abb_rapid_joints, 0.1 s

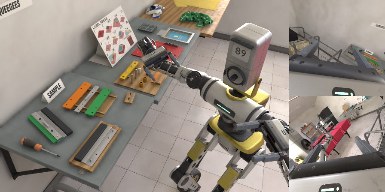R joints 27 79 20 119 -27 64 -6, 301 -213 1209, 22 97 -10, 88 -24 -40, 110. L joints 66 57 5 124 -98 81 23, 397 259 1258, 86 -50 -7, -50 -87 2, 110. Torso joints 300. Base. Camera 999 474 1861, -50 -59 -63, -79 62 5
T_ROB_R: MoveAbsJ [27.2,78.9,20.4,118.6,-26.5,63.5,-6.3], vmax, fine, tool0;
T_ROB_R: g_MoveTo 110.0;
T_ROB_L: MoveAbsJ [65.9,56.6,4.9,124.2,-98.4,81.3,23.4], vmax, fine, tool0;
T_ROB_L: g_MoveTo 110.0;
Set_torso [300.1];
Set_base [0.0,0.0,0.0];

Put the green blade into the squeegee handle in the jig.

T_ROB_L: MoveAbsJ [65.9,56.6,5.0,124.2,-98.3,81.3,23.3], vmax, fine, tool0;
Set_base [57.6,0.0,0.0];
